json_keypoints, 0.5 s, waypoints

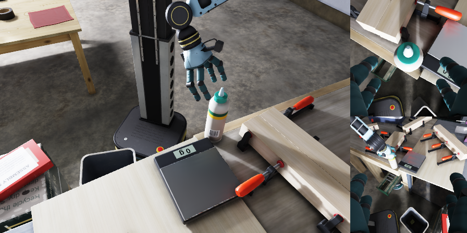R 426 -65 1367, 18 81 -56, 97 -25 -5, 112, tips 19 -66 131, 19 66 131, -19 66 131, -19 -66 131. L 371 407 1046, 13 53 -84, 97 -24 0, 85, tips 19 51 131, 19 -51 131, -19 -51 131, -19 51 131. Camera 926 486 1511, -64 -22 -74, -34 94 2
{"right": {"points": [404.1, -162.3, 1434.4, 362.1, -48.5, 1371.0, 489.4, -81.7, 1363.9], "thumb": [18.6, -65.8, 131.2], "index": [18.6, 65.7, 131.2], "middle": [-18.6, 65.7, 131.2], "ring": [-18.6, -65.7, 131.2]}, "left": {"points": [355.7, 342.8, 1145.9, 422.5, 394.1, 1045.5, 320.1, 419.4, 1045.7], "thumb": [18.6, 51.0, 131.0], "index": [18.6, -50.6, 131.3], "middle": [-18.6, -50.9, 131.3], "ring": [-18.6, 51.1, 131.0]}}

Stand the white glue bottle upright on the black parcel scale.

{"right": {"points": [404.5, -161.9, 1434.3, 362.5, -48.1, 1370.9, 489.8, -81.3, 1363.8]}, "left": {"points": [362.3, 374.8, 1075.9, 429.5, 425.8, 975.4, 326.8, 451.1, 975.3], "thumb": [18.6, 50.6, 130.9], "index": [18.6, -50.6, 131.2], "middle": [-18.6, -50.9, 131.2], "ring": [-18.6, 51.4, 130.8]}}
